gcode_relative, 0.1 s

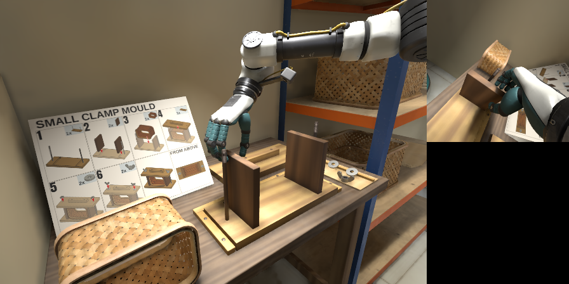R 399 -550 167, 1 16 -99, 79 60 11, 44, tips 15 18 124, 21 76 125, 4 76 125, -12 77 122, -28 78 109. Base. Camera 436 -78 379, 1 -93 -36, -100 1 -6

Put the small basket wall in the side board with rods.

G91 G1 X2.7 Y0.8 Z13.5 A-0.2 B0.5 C-1.2 S43.5
